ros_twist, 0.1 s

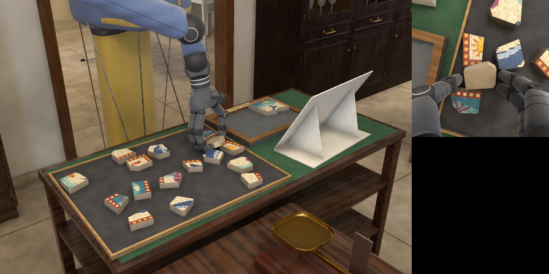R 694 -472 38, 20 1 -98, -11 -99 -4, 74, tips 0 -49 177, 15 47 179, -15 47 178. Camera 1422 -1536 710, -51 73 -46, 82 57 -2

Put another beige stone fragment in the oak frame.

twist: {linear: {x: 0.023, y: -0.003, z: 0.002}, angular: {x: -0.06, y: 0.03, z: 0.22}}
gripper: {position: 0.074}
thumb: {thumb_x: 0.000, thumb_y: 0.000, thumb_z: 0.000}
index: {index_x: 0.000, index_y: 0.000, index_z: 0.000}
middle: {middle_x: 0.000, middle_y: 0.000, middle_z: 0.000}
